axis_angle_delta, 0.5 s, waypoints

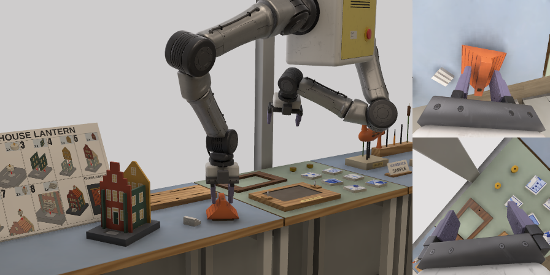R 239 -132 214, 33 -34 -88, -81 -57 -8, 94. L 154 392 60, 0 0 -100, -78 -62 0, 39. Base. Camera -812 1818 582, 57 -80 -19, -81 -58 0

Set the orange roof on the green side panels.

right position: 0.0 0.0 0.0
left position: 0.0 0.0 0.0; gripper: 0.0
base: 0.0 0.0 0.0
